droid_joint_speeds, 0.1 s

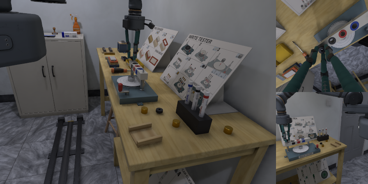R joints -3 -8 64 59 -18 67 -154, 694 107 142, 0 0 -100, -54 -84 0, 26. Torso joints 883. Base. Camera -30 -422 348, 76 50 -42, 58 -82 6

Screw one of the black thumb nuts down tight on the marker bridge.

[0.00, 0.00, 0.04, -0.03, 0.01, -0.02, 0.00, 1.00, 0.000, 0.000, 0.000, 0.00]
